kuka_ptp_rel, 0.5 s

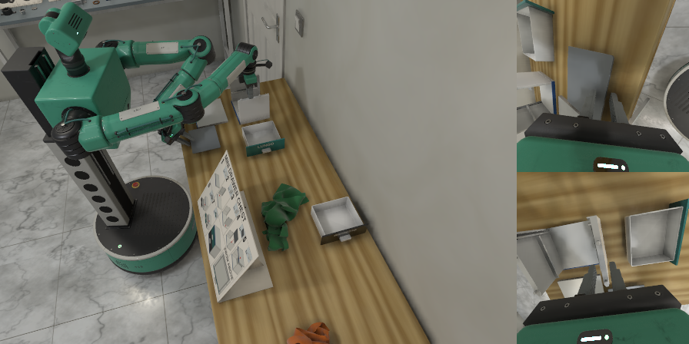R joints 94 -14 -91 45 -86 92 -136, 665 173 168, 0 0 -100, 27 -96 0, 25. L joints 94 0 -123 133 50 -99 63, 380 28 24, 62 16 -77, -74 -18 -64, 26. Torso joints 577. Base. Camera 718 -1082 1148, -2 63 -78, 100 -2 -4

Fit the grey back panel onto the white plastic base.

R: PTP_REL {A1 -0.01, A2 -0.02, A3 -0.01, A4 -0.08, A5 0.00, A6 0.00, A7 -0.05}
L: PTP_REL {A1 0.80, A2 1.67, A3 -0.29, A4 -0.81, A5 -0.65, A6 1.74, A7 -2.03}
